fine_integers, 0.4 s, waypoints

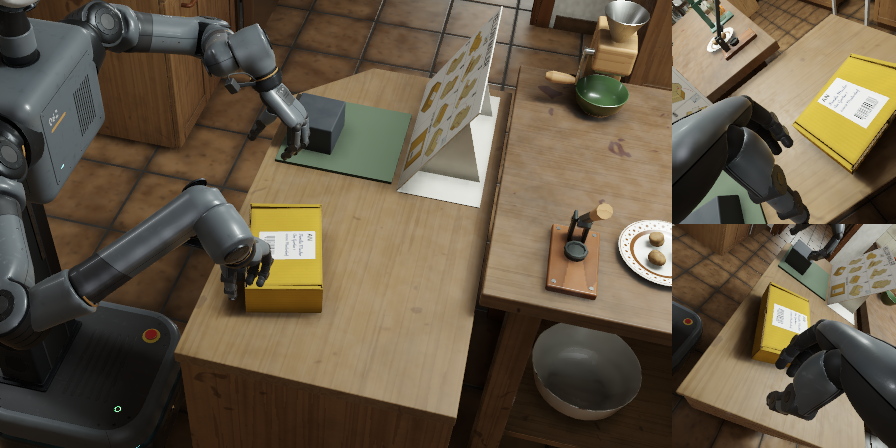R 529 -246 996, -5 -14 -99, 15 98 -14, 30, tips 17 24 124, 26 70 125, 6 70 124, -15 71 121. L 502 127 992, -19 -8 -98, -98 12 18, 62, tips 11 12 121, 25 -66 124, 6 -67 123, -14 -67 121. Base. Camera 861 -1195 2179, -12 69 -72, 98 21 4
52907,-24568,99573,-2335,-30857,2182,3001,1711,2370,12388,2563,7023,12488,560,7017,12444,-1469,7053,12116,50168,12740,99248,19579,-21949,-929,6240,1071,1230,12133,2528,-6633,12443,560,-6686,12342,-1434,-6670,12104,0,0,0

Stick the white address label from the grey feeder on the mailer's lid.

done
